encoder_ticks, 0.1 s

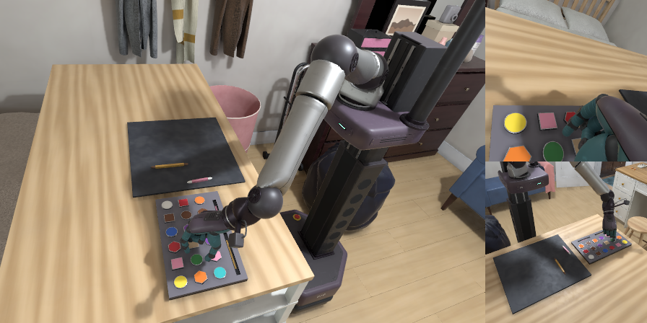R joints -30 72 9 62 109 -44 -56, 671 309 940, 15 12 -98, 81 -59 5, 25, tips 16 19 124, 15 74 126, 6 43 67, -10 42 59, -22 40 54. Torso joints 852. Base. Camera 787 699 1591, -34 -69 -64, -93 33 14
1703,2865,2155,2755,3288,1546,1412,25,16,19,124,15,74,126,6,43,67,-10,42,59,-22,40,54,852,0,0,2048

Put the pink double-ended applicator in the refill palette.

1721,2873,2211,2679,3357,1440,1254,26,16,18,124,15,75,126,6,43,72,-10,42,61,-22,40,58,852,0,0,2048
